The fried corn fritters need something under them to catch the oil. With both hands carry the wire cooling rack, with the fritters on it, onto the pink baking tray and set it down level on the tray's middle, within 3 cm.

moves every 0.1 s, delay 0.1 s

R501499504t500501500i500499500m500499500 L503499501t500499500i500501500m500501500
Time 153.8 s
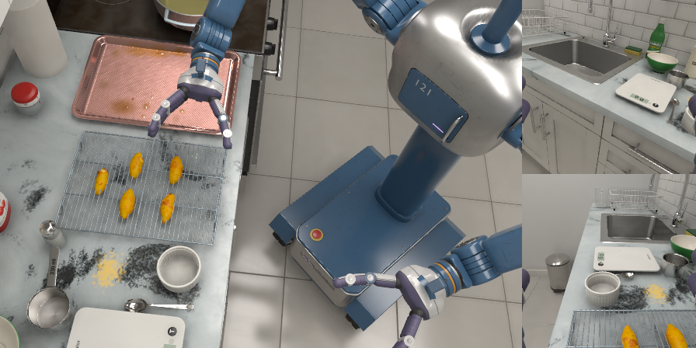C562 R487715384489511401401490510126t500425646i512574647m488574647e534658497 L564715296411510455455492589126t500575645i512426647m488426647e663641336

R500501505502500502500t500512500i500488500m500488500 L502500501498501500500t500488500i500512500m500512500
R505503501505497507500 L498502504495504500500i500512500m500512500
R511506497509493513500t500510499i500489499m500489499 L495504507492506499500t500489500i500511500m500511500
R515509493512490518500t500507499i500490499m500490499 L495505507491506499500t500493499i500511499m500511499
R517511493513488520500t500506500i500489500m500489500 L494505508490507500500t500494500i500511500m500511500
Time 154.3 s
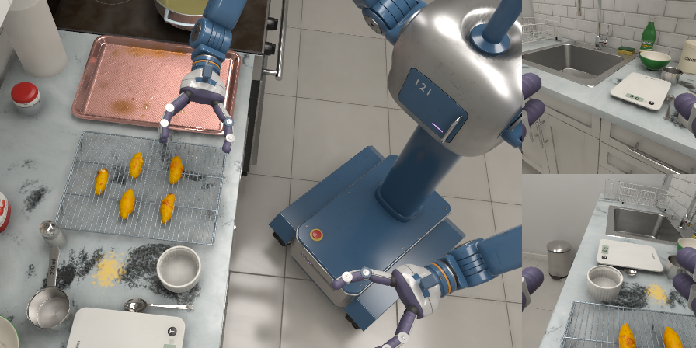C562 R490718382495520402404473499103t500439645i512558647m488558647e535655493 L561717299408507461461502592103t500561646i512441647m488441647e659643334

R517512494514486521500t500506500i500488500m500488500 L491506511488509500500t500494500i500511500m500511500
R517512495514485521500t500506500i500488500m500488500 L489507513486511499500t500494500i500512500m500512500
R516513496514485521500t500507500i500488500m500488500 L488508513485511499500t500493500i500512500m500512500
R514513498513485521500t500508500i500488500m500488500 L489508512485511499500t500492500i500512500m500512500
R513513499513484521500t500509500i500488500m500488500 L489508513485511499500t500491500i500512500m500512500
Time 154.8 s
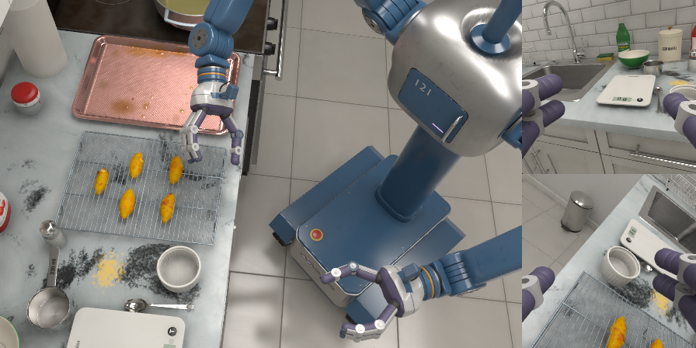C562 R498725378507541409422445469078t500447646i512543647m488543647e538649483 L555721304403502475476522595078t500553646i512457647m488457647e652646333

R513514500513483521500t500509500i500488500m500488500 L488507514485511499500t500491500i500512500m500512500
R512514501513483520500t500509500i500490500m500490500 L488507513485511499500t500491500i500512500m500512500
R510514502513483520500t500509500i500495500m500495500 L488507513485511499500t500491500i500512500m500512500
R509513503512483519500t500511500i500496500m500496500 L488508513485511499500t500489500i500505500m500505500
R508513503512481519500t500512500 L488507513485511499500t500488500i500505500m500505500
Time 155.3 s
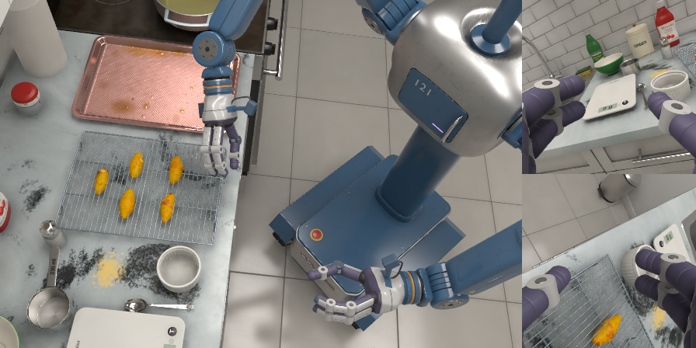C562 R504733378514564424461433437051t500461646i512529647m488529647e543644472 L547725311400500495495548588048t500539646i512474647m488474647e642651332

R507512504512481519500t500504499i500495499m500495499 L488507513485511499500t500488500i500503500m500503500
R506512505512481518500t500514496i500487497m500487497 L488507513486511499500t500499500i500502500m500502500
R505511505513480518500t500506499i500496499m500496499 L487507514485511499500t500490497i500510498m500510498
R503511505513480518500t500515497i500491498m500491498 L487507514485511499500t500495500i500501500m500501500
R502510505512480517500t500497502i500507502m500507502 L487507513485511499500t500487497i500508498m500508498
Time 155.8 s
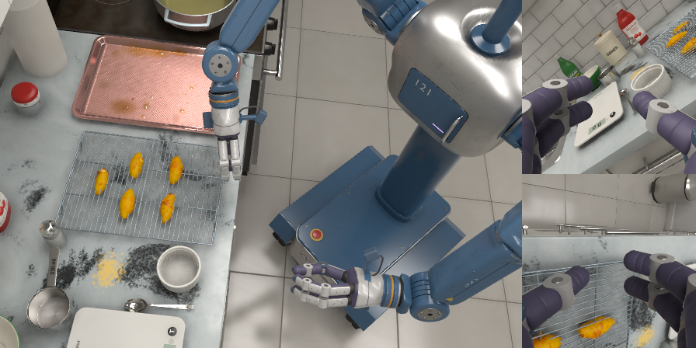C562 R506741380511584447514446417025t500477644i512520645m488520645e550640457 L538730319401504516514571569025t500524645i512482646m488482646e632655334

R502510506512480516500 L487507514485511499500t500499501i500497501m500497501
R501509506512479516500 L487506514485511499500
R499508505512479516500 L488506514486511499500i500495501m500495501
R498507504513478515500 L488507514485511499500
R498507504513478515500 L487507514485511499500
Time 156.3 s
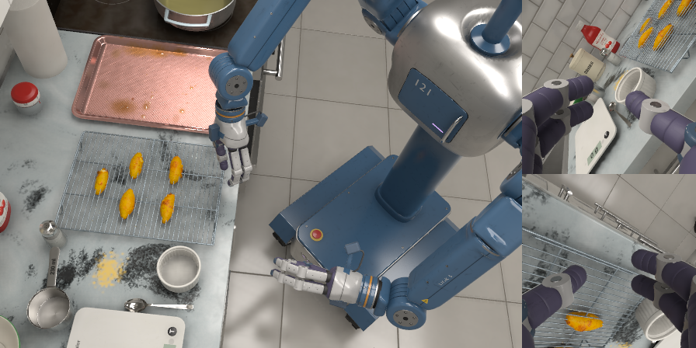C562 R505747382501595470558475422036t500473645i512526647m488526647e557639445 L531734326407513533528586543027t500523645i512479647m488479647e624657338

R498506504513478514500 L487506514485511499500
R497505503513478514500 L487506514485510499500
R497505502513478513500 L487506515485510499500
R497505501513477513500 L486507516485511499500
R497504499513477512500 L484508517486511499500
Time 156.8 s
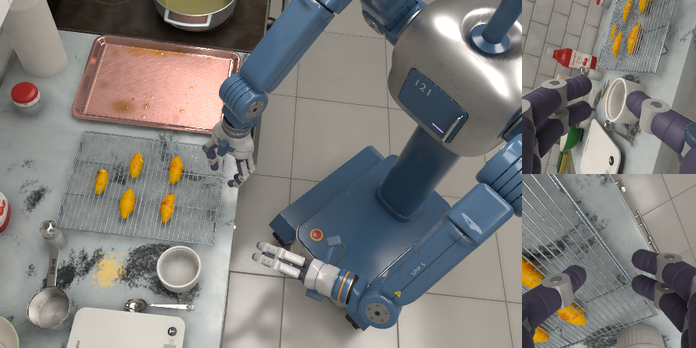C562 R503750384486598488584505447037t500473645i512526647m488526647e563640435 L524738333414525544535592516028t500523645i512478647m488478647e618659343

R496503498514477512500 L483510519487510499500
R497503497514478512500 L484510519488509499500
R498503497512481510500 L487508516490508499500
R499502498509486507500 L491505512493505500500
R500500499505491504500 L496502508496503500500
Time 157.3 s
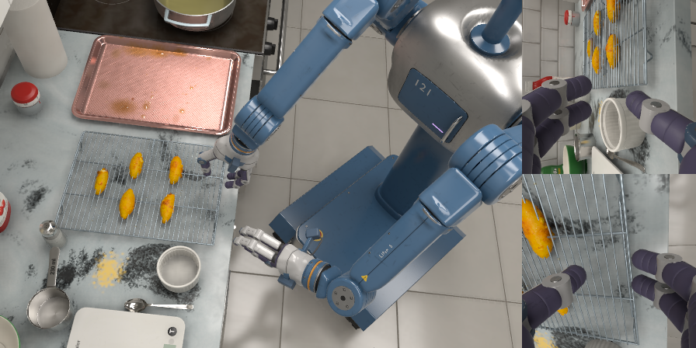C562 R500752383469595502594531485037t500473645i512526647m488526647e571644425 L515743340423537552538592490028t500523645i512478647m488478647e610663349

R501499500502496502500
hold
R503499500 L502498502
R503499500
hold
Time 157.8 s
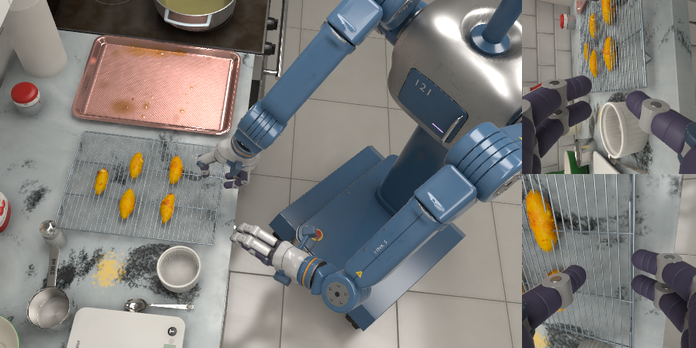C562 R499752382466594503593534492037t500473645i512526647m488526647e572645423 L514744341424539552538592487028t500523645i512478647m488478647e609664350

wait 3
R504498501 L503498503
hold
R504498501
hold
hold
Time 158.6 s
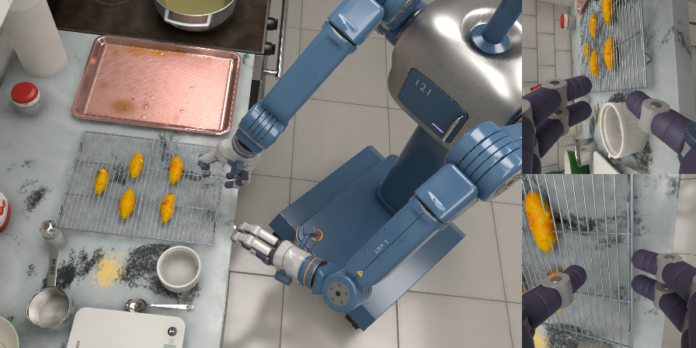C562 R500752383466594503594534491037t500473645i512526647m488526647e573645423 L515744342424539552538592487028t500523645i512478647m488478647e609664351

hold
hold
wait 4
R502503506
R502506511
R501508513
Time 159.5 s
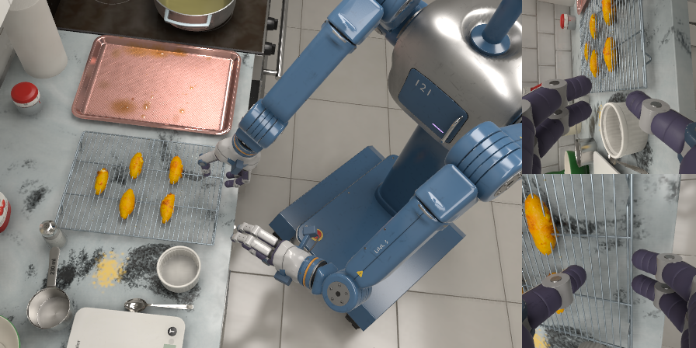C562 R500753384466594503594534491037t500473645i512526647m488526647e573644423 L515744342424539552538592487028t500523645i512478647m488478647e609664351

R501507512500499500500
R502504508
hold
hold
hold
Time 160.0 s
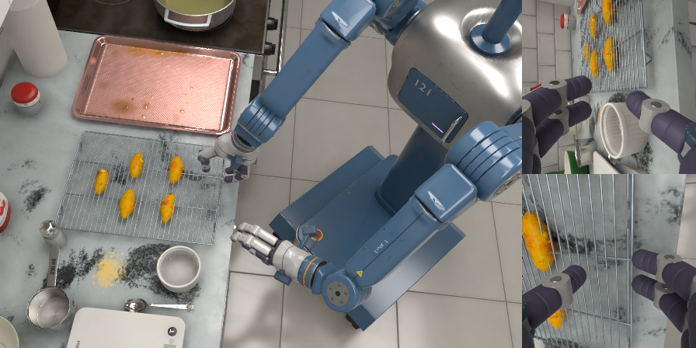C562 R500756388466594503594534492037t500473645i512526647m488526647e570644425 L515744342424539552538592487028t500523645i512478647m488478647e609664351

hold
Re481511494 Le493518490
R502500500
Re479509492 Le492517489
Re479508492 L502500502e491516489
R502499501e478506491 Le491515488
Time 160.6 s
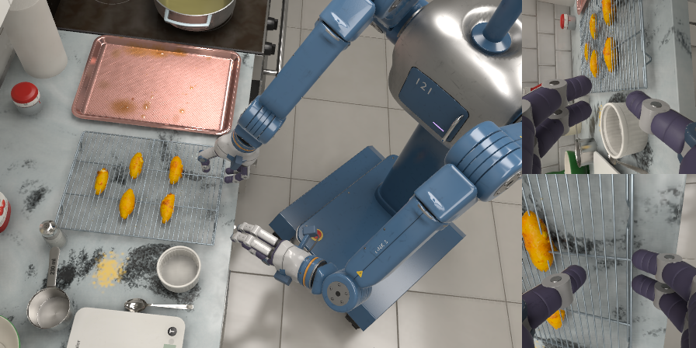C562 R500756388466594503594534492037t500473645i512526647m488526647e569642424 L515743342424539552538592487028t500523645i512478647m488478647e608662350

Re477506491 Le490515488
Re476505490 Le490514488
Re476505490 Le490514487
Re476505490 Le491514488
Re476505490 Le491514488
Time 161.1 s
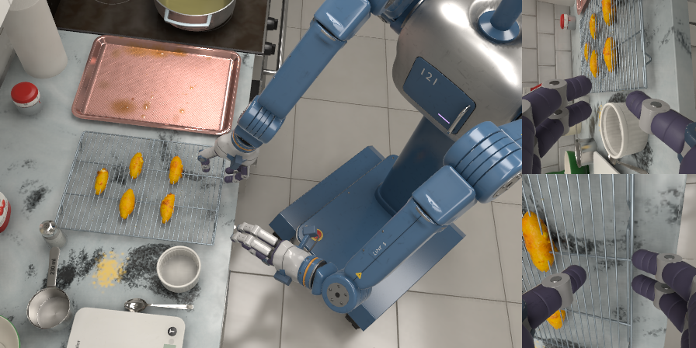C562 R500756388466594503594534492037t500473645i512526647m488526647e565638421 L515744342424539552538592487028t500523645i512478647m488478647e606660348

Re476505490 L502499503e491515488
Re476506491 Le492515489
Re477506492 Le493516489
Re478508492 Le494517490
Re479508493 Le495517491
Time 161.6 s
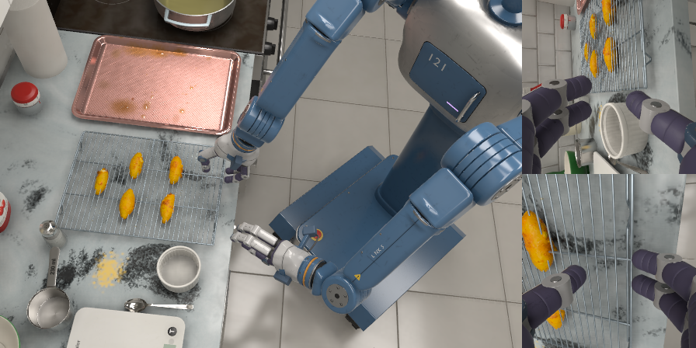C562 R500756388466594503594534492037t500473645i512526647m488526647e561634418 L515744342424539552538592487028t500523645i512478647m488478647e604657346

Re480509495 L503498503e495518492
R502498501e482510496 Le496518492
Re483512497 L502497503e497519493
hold
hold
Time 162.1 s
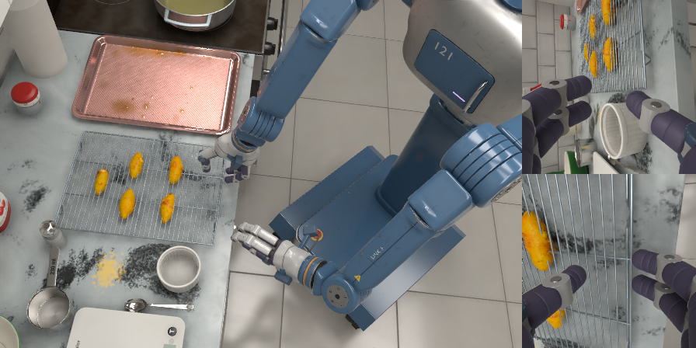C562 R500756388466594503594534492037t500473645i512526647m488526647e558632416 L515744342424539552538592487028t500523645i512478647m488478647e603656344

hold
hold
R502504498 L497499506
R501510495 L493501509500500501500
R501513495 L491502511
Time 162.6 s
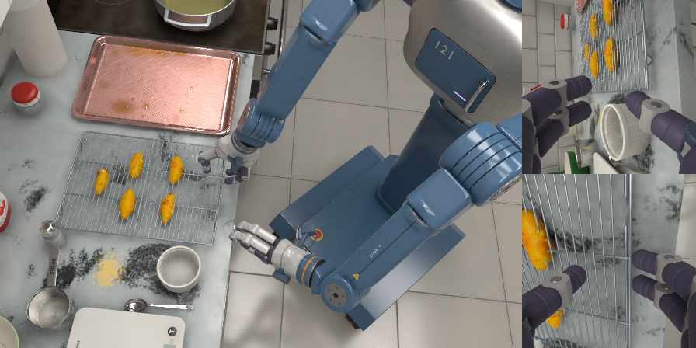C562 R500758386466594503594534492037t500473645i512526647m488526647e558633415 L513744343424538552537592487028t500523645i512478647m488478647e602656345

R501513497499500500500 L491501510
R502512499 L495500508
R501509501
R502505502500500502500
R502502502500500503500t500505500i500495500m500495500
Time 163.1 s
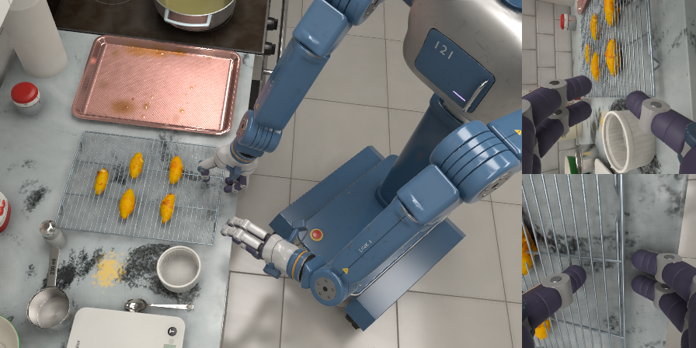C562 R499763385466594503594534492036t500473645i512526647m488526647e556637413 L510745345423538552537592487028t500523645i512478647m488478647e601658347

R500502502501500504500
R498501503501500505500t500505500i500495500m500495500
Rt500505500i500495500m500495500 L501498503500500500500
R500501502500500503500t500505500i500495500m500495500 L502498503
Ri500500499m500501500
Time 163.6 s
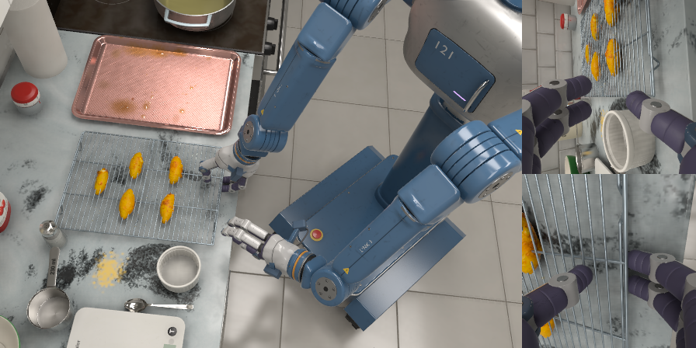C562 R499763385460592503591540492024t500479645i512520647m488520647e557638412 L510745345423538551537592487028t500523645i512478647m488478647e601658347

Rt500505500i500501500m500501500
Rt500506498i500494498m500494498
R501501503t500519491i500483494m500483494
Rt500529484i500474489m500474489
Rt500532482i500473488m500473488
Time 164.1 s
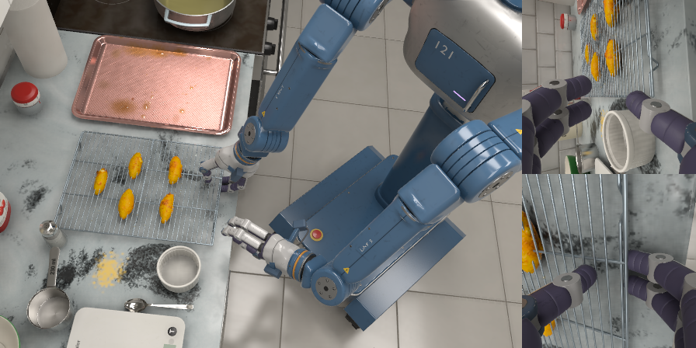C562 R498763385460591503591541492020t500483644i512519646m488519647e557638412 L510745345423538551537592487028t500523645i512478647m488478647e601658347

Ri500473488m500473488
R503499503t500528485i500473488
R502494503500500500500
R501487503t500516492i500476488m500476488
R503482503499500499500
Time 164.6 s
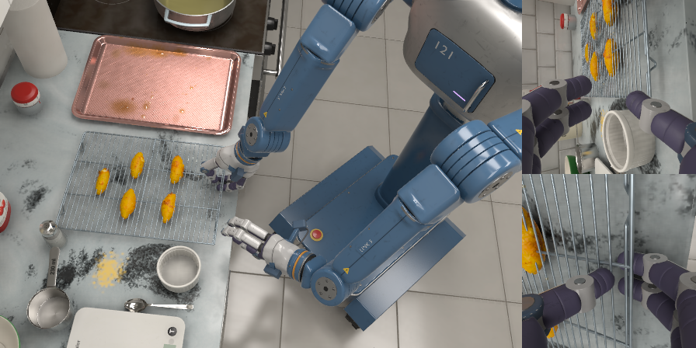C562 R498762385458591504590542492002t500496637i512515645m488514645e558638411 L510745345423538551537592487028t500523645i512478647m488478647e601658347

R506478502499500495500
R508473501499500491500
R511472501498500488500
R511475500498500488500t500514494i500478489m500478489
R509482499499500490500
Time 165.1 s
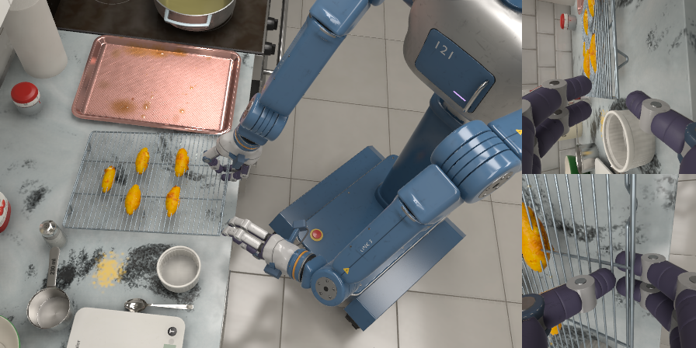C562 R502749385469595502595531491000t500496637i512513645m488513645e562627417 L510745345423538551537592487028t500523645i512478647m488478647e601658347

R506490499499499493500
R504496500
hold
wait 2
R503500500500500497500
Rt500513495i500477489 L502499502
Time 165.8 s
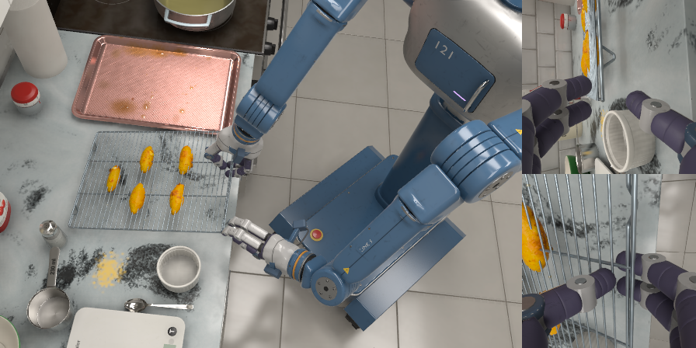C562 R503746385473596502596527492000t500497637i512514645m488514645e562625419 L510745345423538551537592487028t500523645i512478647m488478647e601658347

hold
R502499501
hold
Rt500512495i500476488m500476488 L502498503
hold
L499498505
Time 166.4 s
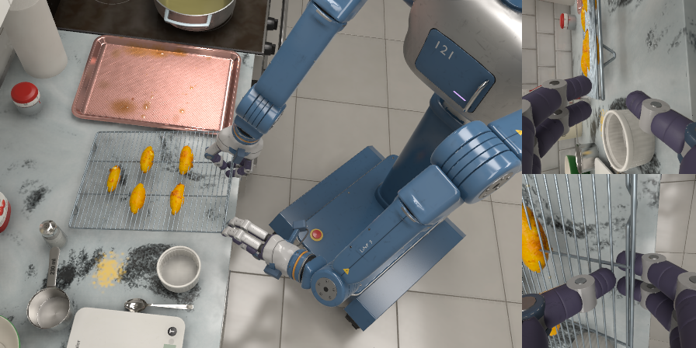C562 R503746385474596502596526492000t500497637i512514645m488514645e562625419 L510745345423538551537592487028t500523645i512478647m488478647e601658347

L495497509500500499500
L490497513500501499500
L486498516500501499500
L486500516t500495500i500505500m500505500
L489501514
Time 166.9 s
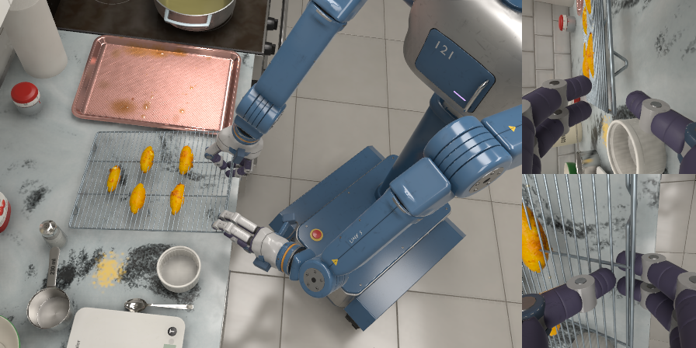C562 R503746385474596502596526492000t500497637i512514645m488514645e562625419 L504745349424540552539591487027t500523645i512478647m488478647e599660350

L494500510t500495500i500505500m500505500
L499499506t500495500i500505500m500505500
Lt500495500i500505500m500505500
Lt500495500i500505500m500505500
Lt500495500i500505500m500505500
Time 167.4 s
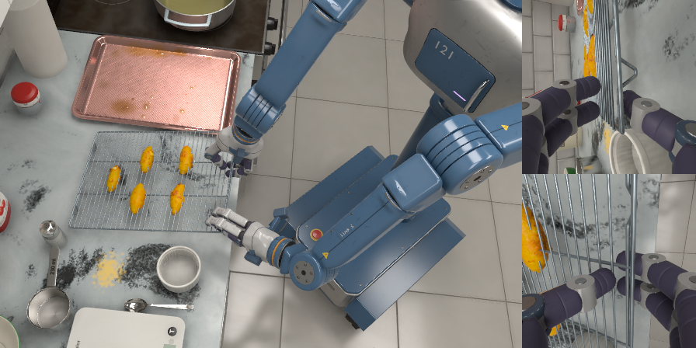C562 R503746385474596502596526492000t500497637i512514645m488514645e562625419 L501746351424540552539591487011t500514645i512486647m488486647e597662352

Lt500495500i500505500m500505500
Rt500511496i500476487m500476487 Lt500495500i500506500m500506500
Lt500499500i500506500m500506500
R502500500500500500500t500506498i500487494m500487494 Lt500498499i500501499m500501499
Rt500501500i500499500m500499500 Lt500489495i500507496m500506496
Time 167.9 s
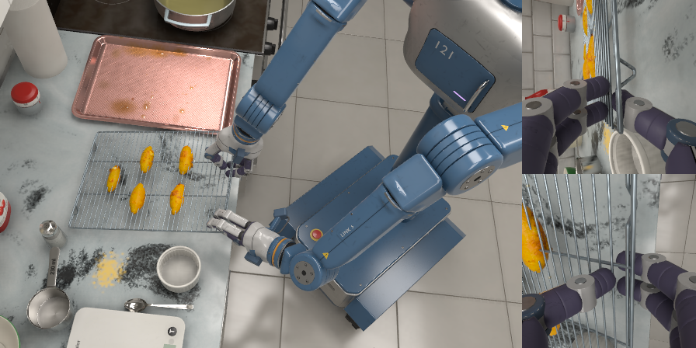C562 R503746385473596502596527492000t500496637i512514645m488514645e562625418 L501746351424540552539591487001t500511646i512493647m488493647e597662352

Rt500498500i500502500m500502500 Lt500477487i500515492m500515492
Rt500496501i500503500m500503500 Lt500468478i500523486m500523486
Rt500490504i500505500m500505500 Li500522487m500522487
Rt500482507i500506500m500506500 Lt500469479i500521488m500521488
R502499500499500499500t500476509 Li500520489m500520489
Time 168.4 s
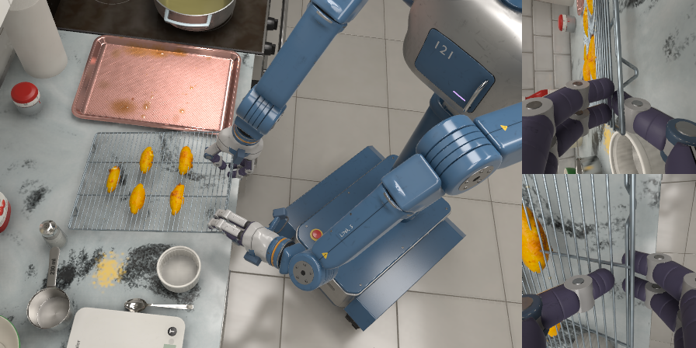C562 R503746385473596502596527492012t500492639i512520646m488520646e562625418 L501746351424540552539591487000t500508645i512496644m488496644e597662352

Rt500475508i500502500
R502499501t500478506m500501500 Lm500520490
Rt500482504
R503498501500500499500t500499501 L504497503501500499500
R505495501499500496500t500509499 L504497503502500498500
